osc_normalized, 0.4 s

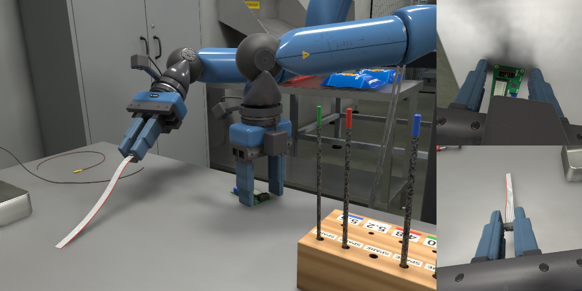R 666 -286 93, 78 30 -55, 36 -93 0, 17. L 523 -119 17, 0 0 -100, 99 -11 0, 56. Camera 978 297 287, -63 -72 -29, -74 67 -4

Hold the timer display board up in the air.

[0.001, -0.001, 0.002, 0.000, 0.000, 0.000, 1.00, 0.004, -0.002, -0.044, 0.000, 0.000, 0.000, -0.19]
